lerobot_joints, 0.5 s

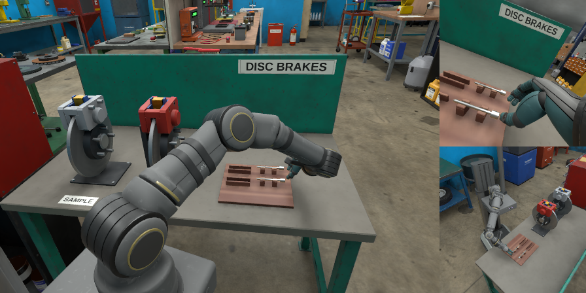R joints 17 64 -28 68 95 62 -81, 611 -178 809, 14 46 -88, 98 4 18, 25, tips 13 20 104, 18 58 106, 4 58 105. Torso joints 497. Base. Camera -165 -263 1350, 79 34 -50, 38 -92 -3
{"j1.pos": 16.8, "j2.pos": 64.1, "j3.pos": -28.0, "j4.pos": 68.4, "j5.pos": 94.7, "j6.pos": 61.5, "j7.pos": -80.9, "grip.pos": 31, "thumb_x.pos": 12.7, "thumb_y.pos": 20.3, "thumb_z.pos": 104.3, "index_x.pos": 17.6, "index_y.pos": 58.0, "index_z.pos": 105.6, "middle_x.pos": 3.6, "middle_y.pos": 58.4, "middle_z.pos": 105.4, "t1.pos": 497.2, "forward.pos": 0.0, "left.pos": 0.0, "turn_left.pos": 0.0}

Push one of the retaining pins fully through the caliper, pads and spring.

{"j1.pos": 16.3, "j2.pos": 64.6, "j3.pos": -26.8, "j4.pos": 70.6, "j5.pos": 96.4, "j6.pos": 59.9, "j7.pos": -83.7, "grip.pos": 31, "thumb_x.pos": 12.8, "thumb_y.pos": 20.9, "thumb_z.pos": 104.3, "index_x.pos": 17.5, "index_y.pos": 58.3, "index_z.pos": 105.8, "middle_x.pos": 3.7, "middle_y.pos": 58.0, "middle_z.pos": 105.7, "t1.pos": 497.2, "forward.pos": 0.0, "left.pos": 0.0, "turn_left.pos": 0.0}
